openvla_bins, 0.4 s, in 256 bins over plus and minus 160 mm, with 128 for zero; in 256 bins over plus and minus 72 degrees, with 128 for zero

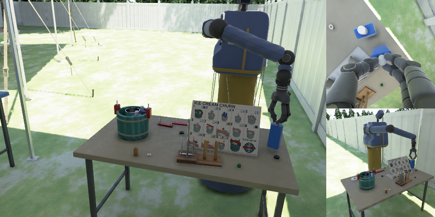R 669 66 1607, 0 95 32, 49 28 -83, 9, tips 0 -15 176, 15 17 178, -15 15 178. Base. Camera 822, 1 -94 -35

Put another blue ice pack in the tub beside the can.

128 56 101 128 129 128 0 128 129 128 128 127 128 128 127 128 128 128 128
